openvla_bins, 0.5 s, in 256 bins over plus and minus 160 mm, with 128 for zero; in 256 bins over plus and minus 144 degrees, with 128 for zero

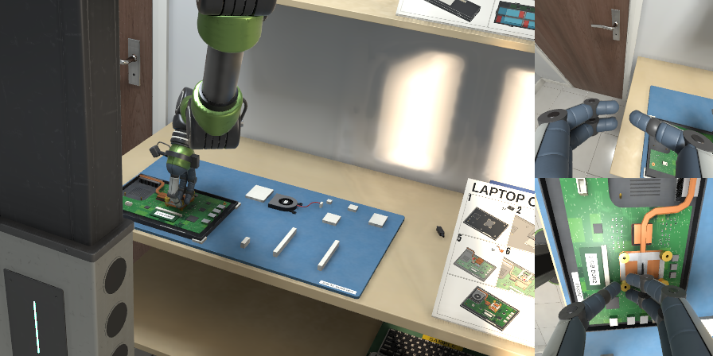R -212 52 1891, -5 86 51, 36 -46 81, 6, tips 0 -13 146, 12 11 147, -12 9 147. L -459 -254 1890, 11 28 95, 97 19 -17, 12, tips 0 15 129, 12 -14 130, -12 -14 131. Base. Camera 1854, 7 -88 -47

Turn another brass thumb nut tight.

127 127 130 124 173 152 0 128 133 127 128 125 127 128 129 127 128 128 128 128 128 128 25 128 128 128 128 128 128 128 128 128 128 128 128
